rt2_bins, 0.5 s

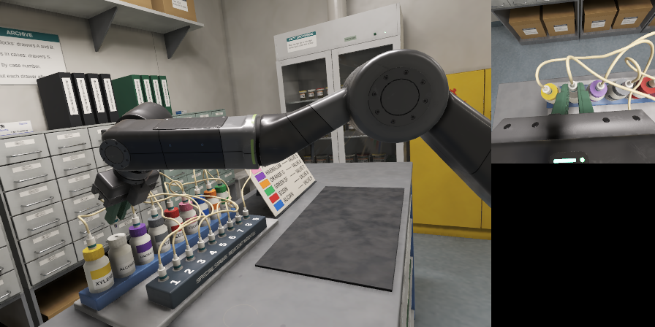R 881 185 174, 66 0 -75, 1 -100 1, 14. Base. Camera 331 519 356, 53 -82 -19, -85 -52 -13

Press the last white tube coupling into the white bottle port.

0 130 129 126 129 125 127 255 128 128 128
